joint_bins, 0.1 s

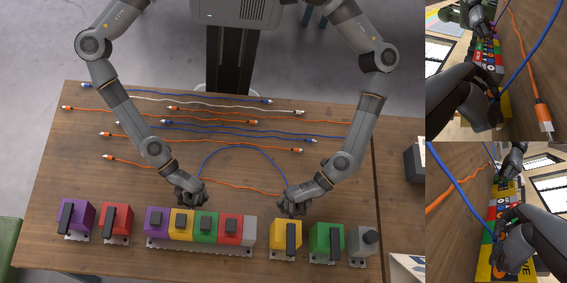R joints 48 51 -76 82 -18 5 40, 659 -71 43, 65 11 -75, 10 97 23, 2, tips 16 32 107, 25 56 109, 6 45 63, -14 43 56. L joints 28 57 -47 74 -45 29 54, 654 229 44, 64 -8 -77, -13 97 -21, 2, tips 17 -33 107, 25 -56 109, 6 -45 63, -14 -43 55. Torso joints 710. Base. Camera 992 -3 1234, -43 -2 -90, -10 99 2

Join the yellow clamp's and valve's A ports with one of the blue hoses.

126 126 131 126 127 129 126 0 128 129 128 128 127 127 128 128 128 128 128 128 126 125 131 127 129 127 122 1 128 128 128 128 128 128 128 128 128 128 128 128 128 128 128 128
